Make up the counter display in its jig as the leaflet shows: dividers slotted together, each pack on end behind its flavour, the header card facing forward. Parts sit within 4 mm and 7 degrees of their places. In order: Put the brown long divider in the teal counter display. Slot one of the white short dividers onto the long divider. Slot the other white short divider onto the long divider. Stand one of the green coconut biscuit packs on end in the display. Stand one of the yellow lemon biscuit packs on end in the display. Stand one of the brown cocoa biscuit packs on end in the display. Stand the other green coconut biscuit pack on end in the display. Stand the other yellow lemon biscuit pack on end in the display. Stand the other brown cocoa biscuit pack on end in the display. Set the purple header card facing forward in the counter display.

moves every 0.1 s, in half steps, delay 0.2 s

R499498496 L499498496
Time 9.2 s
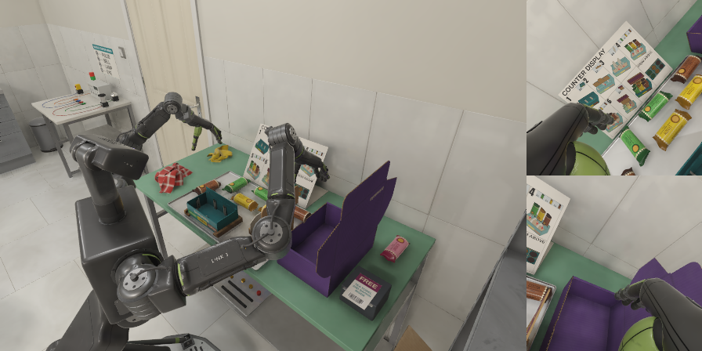C533 R530646466500600500586500551096t515488623i521606624m504606625r487607622l472604602e502634385 L436649541500600500414500449096t515512623i521394624m504394625r487393622l472396602e356646535

hold
Li501500500r500511501l500502501
L499496498i502500500m501500500r500542494l502524507
Li502500500m502500500r502564467l506554496
Lr503551448l507561468
L499498496r502524456l504538454
Lr501504479l502512463
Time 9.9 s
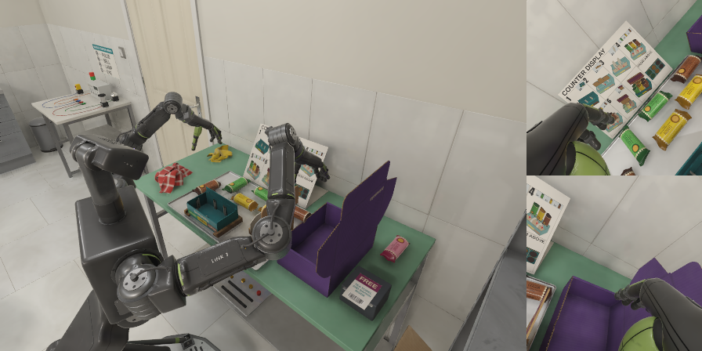C533 R531646466500600500586500551096t515488623i521606624m504606625r487607622l472604602e502634385 L436649541500600499414500449096t515512623i523395624m505394625r488450603l476437606e356646535

Ll500500483
Lr500499495l501500494
R499492498 L499492498
R499480498e499482503 L499480498e500482500
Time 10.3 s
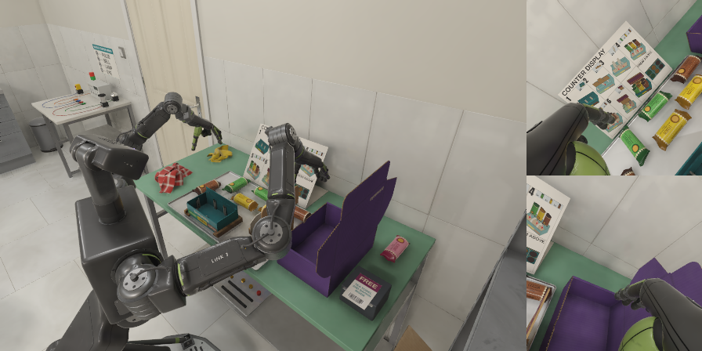C533 R531646466500600500586500551096t515488623i521606624m504606625r487607622l472604602e502634385 L436649541500600500414500449096t515512623i523394624m506394625r490461570l479462561e356646535

R498464497e501466502 L499462496e500464500
R498450497e500454500 L499450496e500452500
R499446496e498450504 L499444496e503452501
R499444496e496448505 L499442496e506452501
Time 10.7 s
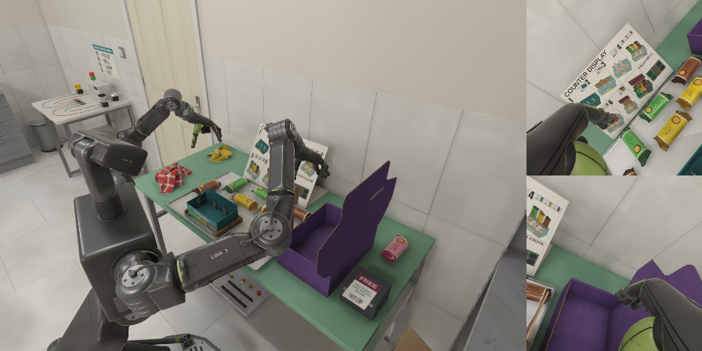C533 R530641466500600500586500551096t515488623i521606624m504606625r487607622l472604602e502628385 L436643541500600499414500449096t515512623i523394624m506394625r490460566l479461559e356640535

R498452497e498454504 L499450496e503456501
R498458497e499460503 L498458497e500460500
R499460498e501462502 L499462498e497462499
R501472497e502470499 L499472498e494466499
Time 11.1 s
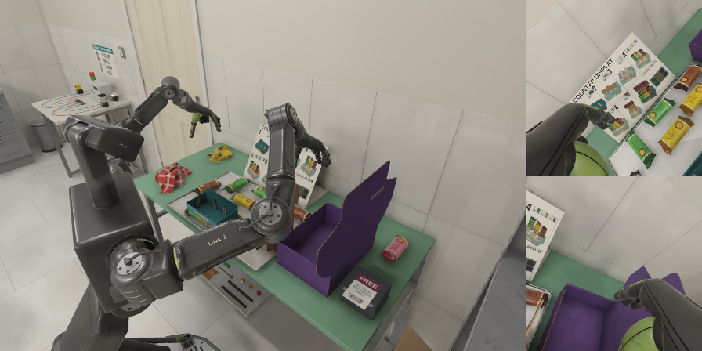C533 R530631466500600500586500551096t515488623i521606624m504606625r487607622l472604602e501620386 L436633541500600499414500449096t515512623i523394624m506394625r490460566l479461559e357632535

R499488496 L499486496
hold
hold
hold
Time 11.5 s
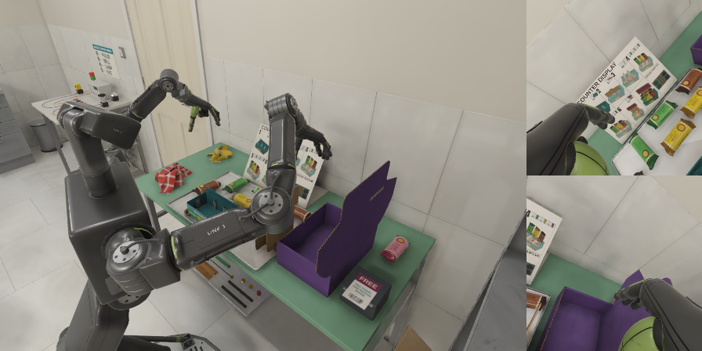C533 R531626466500600500586500551096t515488623i521606624m504606625r487607622l472604602e502614385 L436628541500600500414500449096t515512623i523394624m506394625r490460566l479461559e355625535

hold
R503484491
R508470480500502500500
R516448467500504500500
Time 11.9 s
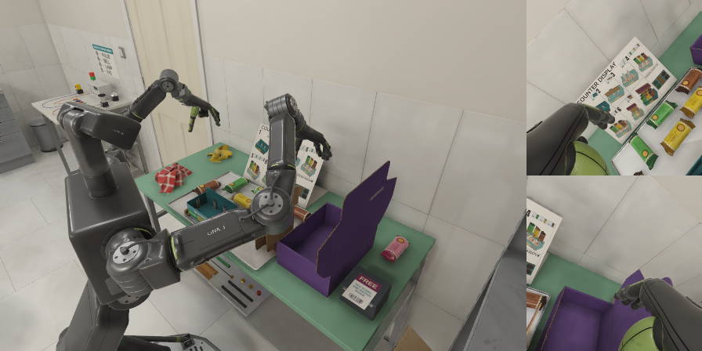C533 R531625466500600500586500551096t515488623i521606624m504606625r487607622l472604602e502613385 L436628541500600499414500449096t515512623i523394624m506394625r490460566l479461559e355625535

R523430455502506499500
R528416445502506499500
R530410441500506500500
R530410441500508500500
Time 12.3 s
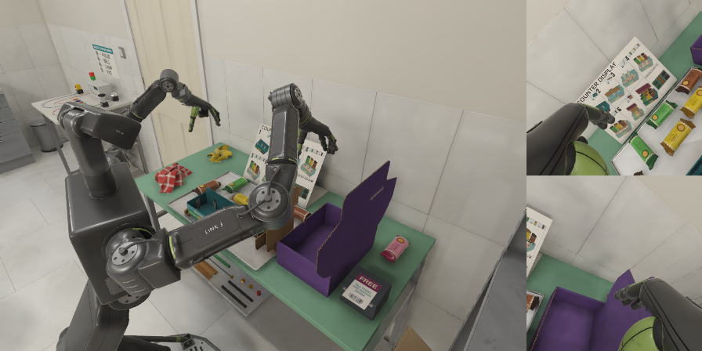C533 R535613459500600500588500548096t515488623i521606624m504606625r487607622l472604602e500605382 L436628541500600499414500449096t515512623i523394624m506394625r490460566l479461559e356625535

R531416440500508500500
R539432432502510499500
R542452423502510499500
R544474419500512500500
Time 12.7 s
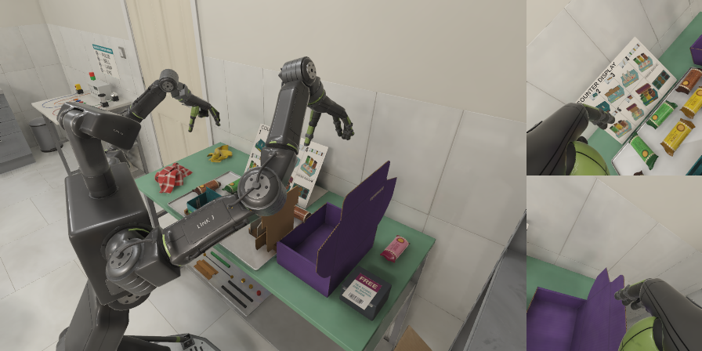C533 R542595446500600500590500543096t515488623i521606624m504606625r487607622l472604602e495594381 L436628541500600499414500449096t515512623i523394624m506394625r490460566l479461559e355625535

R542490423500512500500
R531496440499510498500
R519498460499506498500
R508498483
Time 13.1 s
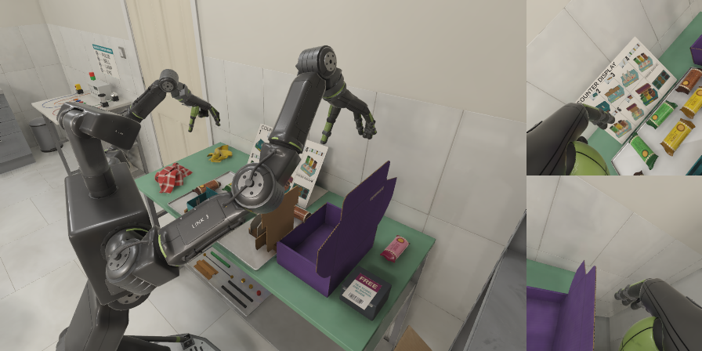C533 R552590430500600500594500535096t515488623i521606624m504606625r487607622l472604602e495592374 L436628541500600500414500449096t515512623i523394624m506394625r490460566l479461559e356625535

R501498494
hold
hold
hold
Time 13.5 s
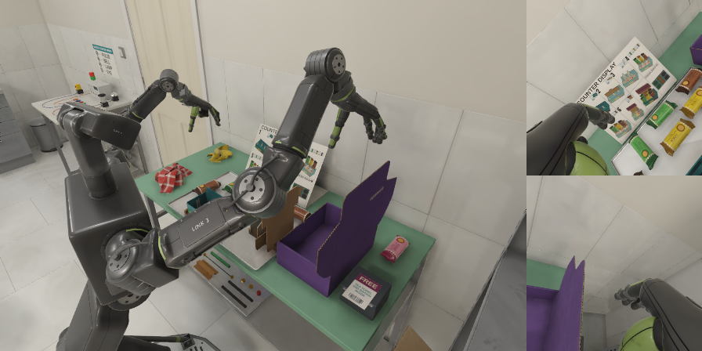C533 R553590427500600500594500534096t515488623i521606624m504606625r487607622l472604602e496592373 L436628541500600499414500449096t515512623i523394624m506394625r490460566l479461559e355625535

hold
R498498494
R497498492
R497498492
hold
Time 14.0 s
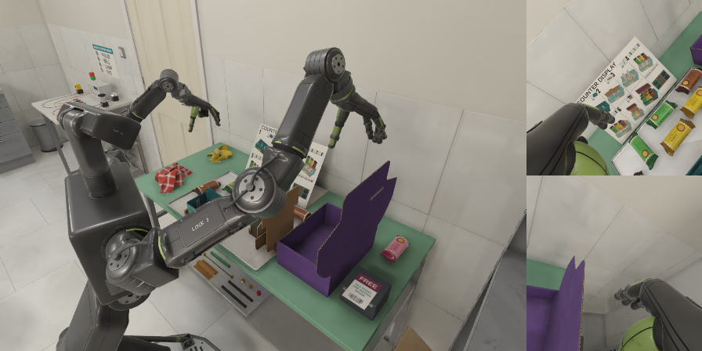C533 R553590427500600500594500534096t515488623i521606624m504606625r487607622l472604602e496592373 L436628541500600499414500449096t515512623i523394624m506394625r490460566l479461559e355625535

hold
hold
B501494505
B503482514
B505469524
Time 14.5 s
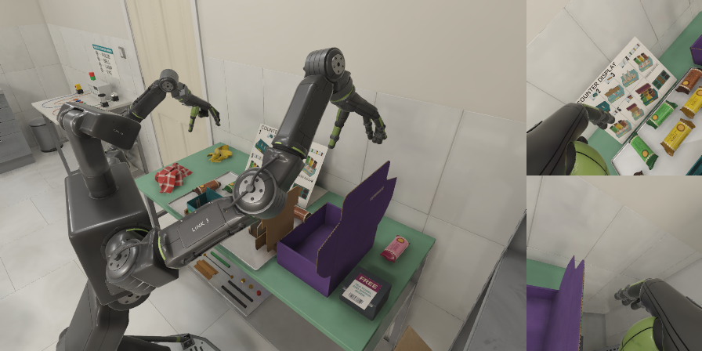C533 R553590427500600500594500534096t515488623i521606624m504606625r487607622l472604602e496592372 L436628541500600499414500449096t515512623i523394624m506394625r490460566l479461559e355625534

B507457532
B509448539
B511443543
B512442545
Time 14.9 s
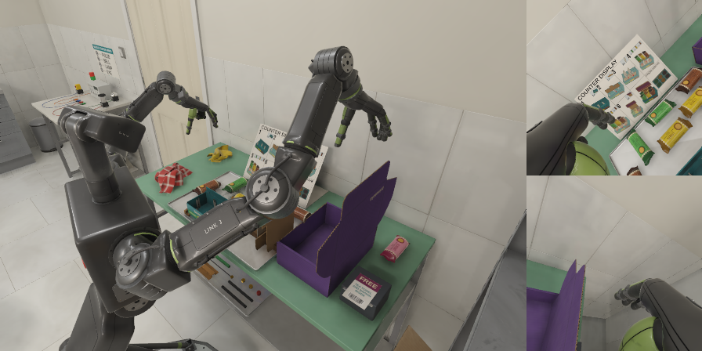C533 R561590428501600500591500541096t515488623i521606624m504606625r487607622l472604602e511593368 L435628532500600499418500442096t515512623i523394624m506394625r490460566l479461559e356625517

B511444544
B510449540
B508458532
B505469524
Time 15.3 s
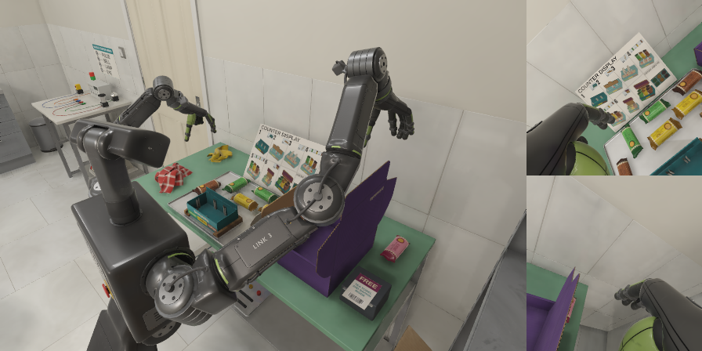C533 R574590432500600500585500553096t515488623i521606624m504606625r487607622l472604602e531592367 L436628518500600500427500432096t515512623i523394624m506394625r490460566l479461559e358625493

B503482514
hold
hold
hold
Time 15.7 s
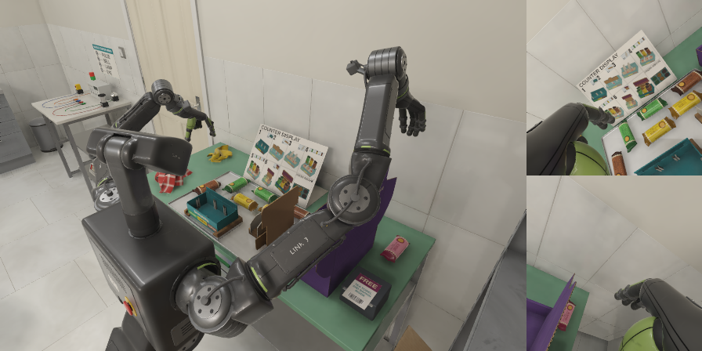C533 R581591433500600500581500558096t515488623i521606624m504606625r487607622l472604602e538592367 L437627511500600500431500428096t515512623i523394624m506394625r490460566l479461559e359625484

hold
hold
hold
hold
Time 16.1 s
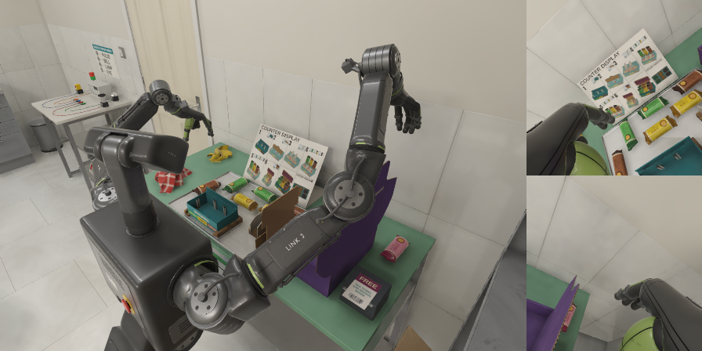C533 R578590435501600500581500558096t515488623i521606624m504606625r487607622l472604602e538592367 L435628513500600499431500427096t515512623i523394624m506394625r490460566l479461559e359625485

hold
hold
hold
L509508495500508500500t500491501i501513501m500509500
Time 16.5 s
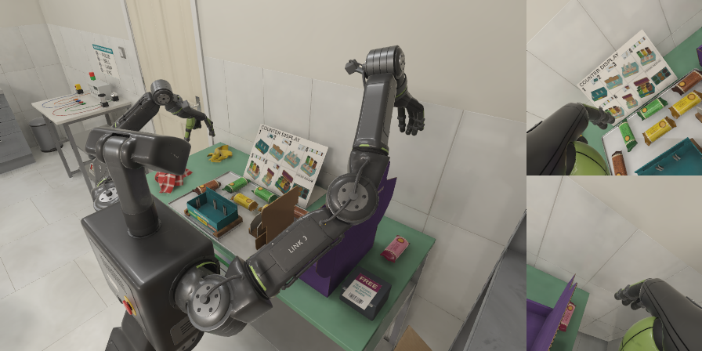C533 R579590434500600500581500558096t515488623i521606624m504606625r487607622l472604602e538592367 L436628512500600500431500428096t515512623i523394624m506394625r490460566l479461559e360625485

L521520493499518498500t500488501i501515501m500512500
L539538489499532496500t500487501i500513500m500512500
L554552486497546497500t500488500i500511500m500512500
L566562482496556495500t500487500i500512500m500512500
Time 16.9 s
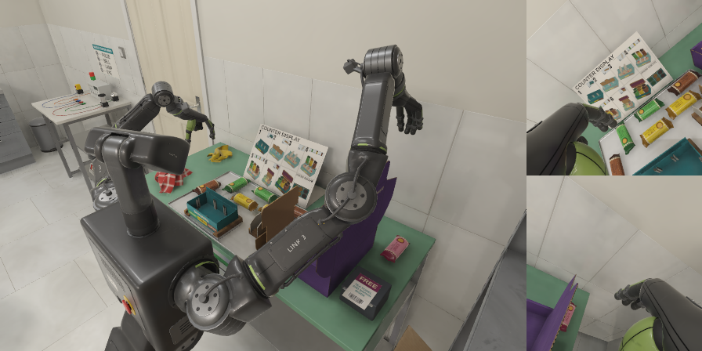C533 R579590434500600500581500558096t515488623i521606624m504606625r487607622l472604602e538592367 L439631512501600499425500434082t515502624i524408625m506403625r490460566l479461559e359627485

L571566478497560492500t500488500i500512500m500512500
L573568473497560491500t500488500i500512500m500512500
L576568468496558489500t500489500i500512500m500512500
L576570468498556488500t500490500i500512500m500512500
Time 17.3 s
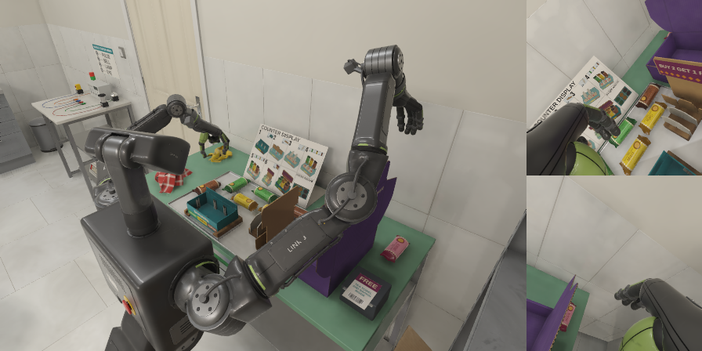C533 R579590434500600500581500558096t515488623i521606624m504606625r487607622l472604602e538592367 L453645508503600496404502471053t515488624i524422625m506418625r490460566l479461559e365632487

L574572469498556488500t500491500i500512500m500512500
L569574468498554488500t500490500i500506500m500511500e558534516
L566576469500552487500t500490500i500504500m500505500
L562578471502548487500t500496500m500504500
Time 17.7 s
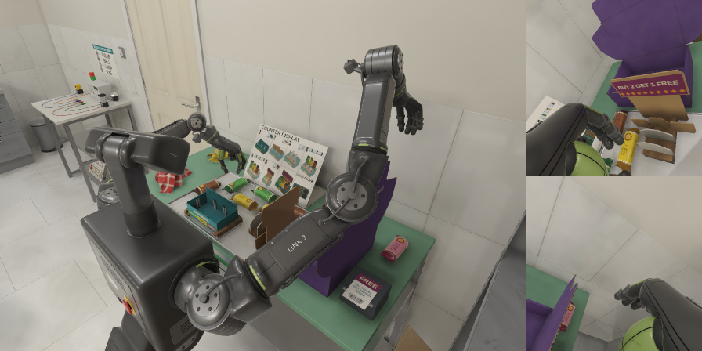C533 R579590434500600500581500558096t515488623i521606624m504606625r487607622l472604602e538592367 L470661502509599490401510513026t515476625i524437626m506433626r490460566l479461559e376640491

L561582473502546487500t500496500
L557584474502544489500t500495499i499504499m500505499r500500499l500499500
L553584476502540489500t500499500i500501500m500501500r500500499
L545578478503532490500t500499500r500501500
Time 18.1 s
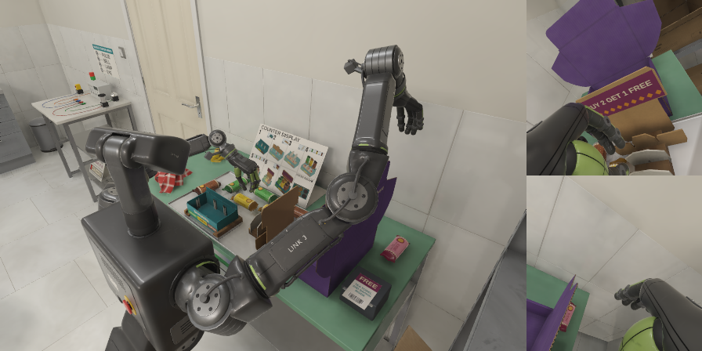C533 R579590434500600500581500558096t515488623i521606624m504606625r487607622l472604602e538592366 L484680496514598487414518547015t515469625i524439626m506438626r490460566l479461559e391650492

L535568480502526493500t500501500i500498500r500500501
L524546483501516496500i500499500e540518493
L513526489501506497500
L505508496
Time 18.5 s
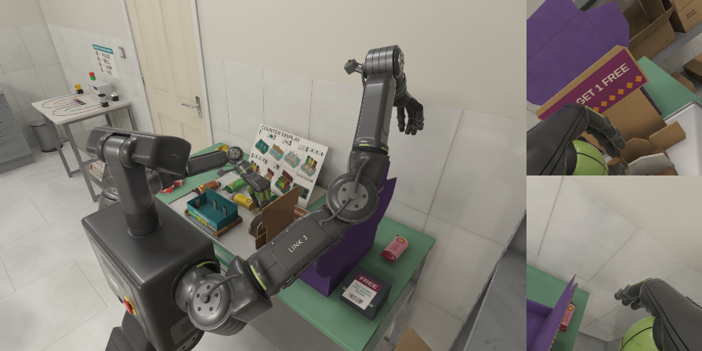C533 R579590434500600500581500558096t515488623i521606624m504606625r487607622l472604602e539592366 L493696491516597484428522566013t515467624i524439625m506439625r490460566l479461559e402658490

hold
L497498499500500500500
hold
L501498497
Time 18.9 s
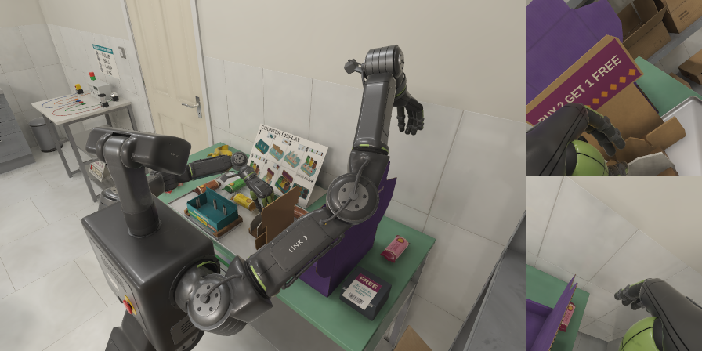C533 R579590434500600500581500558096t515488623i521606624m504606625r487607622l472604602e539592366 L494699491516597485429522567013t515467624i524439625m506439625r490460567l479460559e402658490

L506500494
L513502487
L523508480
L531514473499500498500
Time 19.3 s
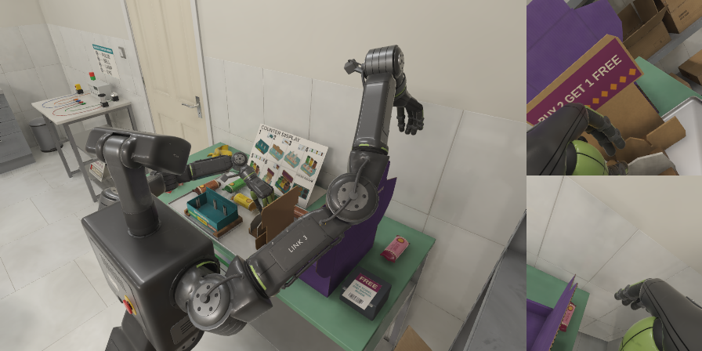C533 R579590434500600500581500558096t515488623i521606624m504606625r487607622l472604602e539592366 L495699490516597484429523567013t515467624i524439625m506439625r490460567l479460559e404658490

L532520475499498498500
L525526479
L513530487
L504530494
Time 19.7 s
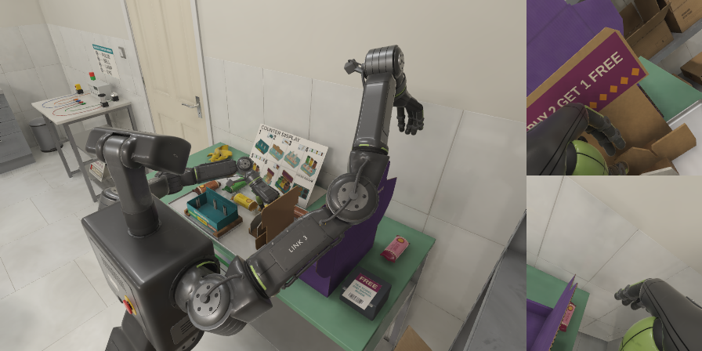C533 R579590434500600500581500558096t515488623i521606624m504606625r487607622l472604602e539592366 L502703485517597484429523566013t515467624i524439625m506439625r490460567l479460559e409661488

L499522498
L499514498
hold
hold
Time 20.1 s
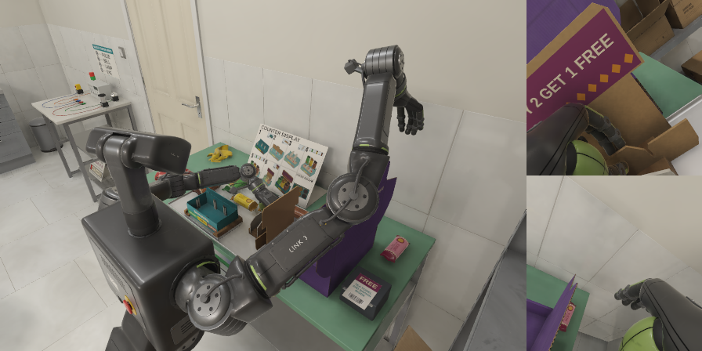C533 R579590434500600500581500558096t515488623i521606624m504606625r487607622l472604602e539592366 L503709484517597484429523566013t515467624i524439625m506439625r490460567l479460559e410664487

L497498499
hold
hold
hold
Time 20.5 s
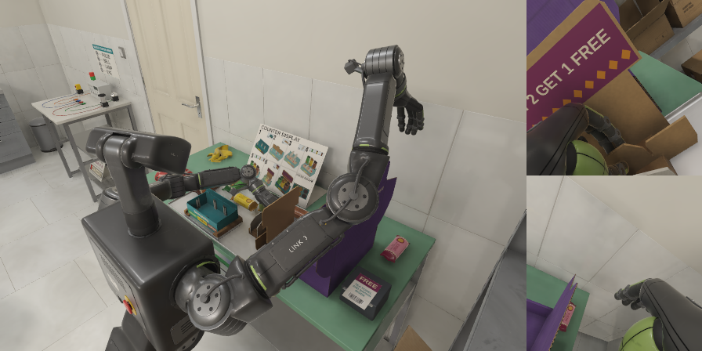C533 R579590434500600500581500558096t515488623i521606624m504606625r487607622l472604602e539592366 L503710484517597484429523566013t515467624i524439625m506439625r490460567l479460559e410664487

L497496497
L497494497
hold
hold
hold
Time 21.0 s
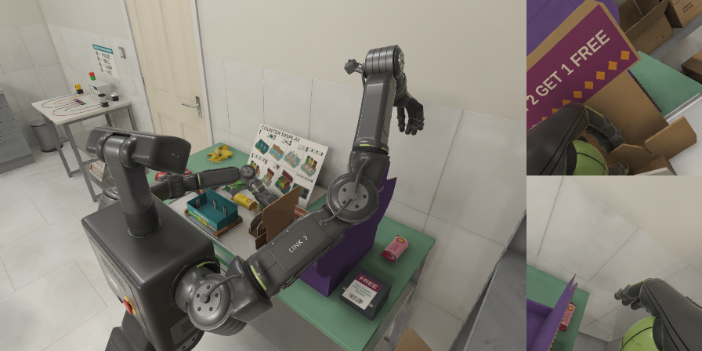C533 R579590434500600500581500558096t515488623i521606624m504606625r487607622l472604602e539592366 L503710484517597484429523566013t515467624i524439625m506439625r490460567l479460559e409664487

Lt500496500i500505500m500505500
hold
Lt500496500i500505500m500506500
Lt500496500i500506500m500506500
Lt500496500i500505500m500506500
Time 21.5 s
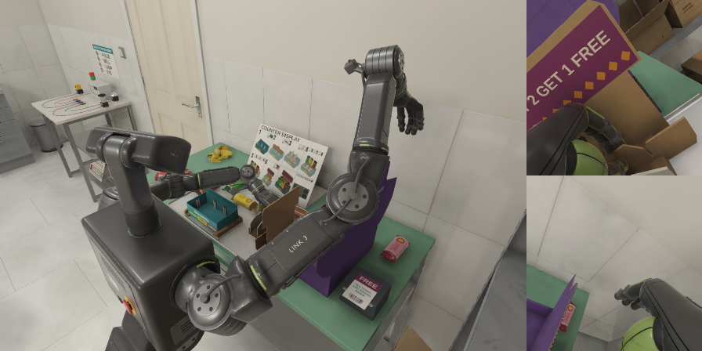C533 R579590434500600500581500558096t515488623i521606624m504606625r487607622l472604602e539592366 L503709484517597484429523566005t515464624i524444626m506444626r490460567l479460559e409664487

Lt500496500i500505499m500500499
L497496499t500499499i499503499m500502498r500500499
L497490499t500495498i499504498m500504497r500500498l500500499
L496476499t501491497i498506498m500507498r500500497l500500497
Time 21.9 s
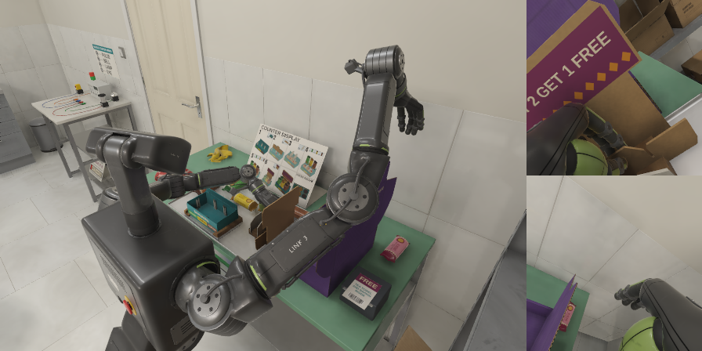C533 R579590434500600500581500558096t515488623i521606624m504606625r487607622l472604602e539592366 L503709484517597484429523566001t515462625i524446626m506446626r490460566l479460559e409664487

L496458499i499505498m500505498r500500497
L494442500499498498500r500500497e494472513
L489428504497496499500t501491497r500500497l501499498
L482416508495492497500r500500497l501499498
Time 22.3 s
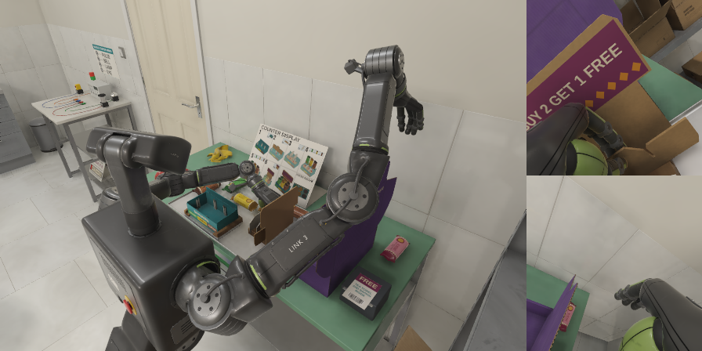C533 R579590434500600500581500558096t515488623i521606624m504606625r487607622l472604602e539592366 L502702485518597484428524566000t515462624i524448625m506448625r490460563l478460557e408660488

L478408510492486494500r500500497l501499498
L470406512489480493500r500500497l500500498
L465404514489476493500e446470510
L457406517490472495500r500499497l500500498e435464507
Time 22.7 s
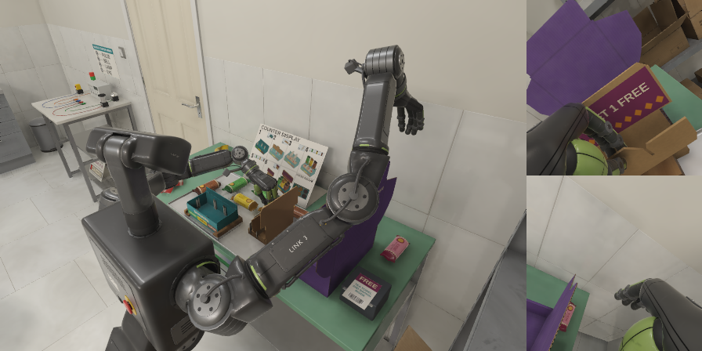C533 R579590434500600500581500558096t515488623i521606624m504606625r487607622l472604602e538592366 L499685486522596482424529559000t515462624i524448625m507448625r490460560l479459554e403656491

L450412515488468496500
L442422515489464498500
L432428519489458499500r500499499l500499499
L423442522491454503500
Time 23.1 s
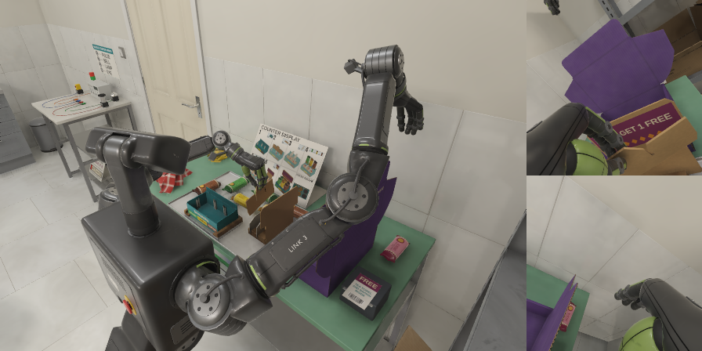C533 R579590434500600500581500558096t515488623i521606624m504606625r487607622l472604602e539592366 L488663491531593480413536534000t515462624i524448625m507448625r490459557l479459552e384647492

L417458524490452508500
L413478525491450511500t501490497i499504499r499498499
L412494528492446513500
L415514529495446516500
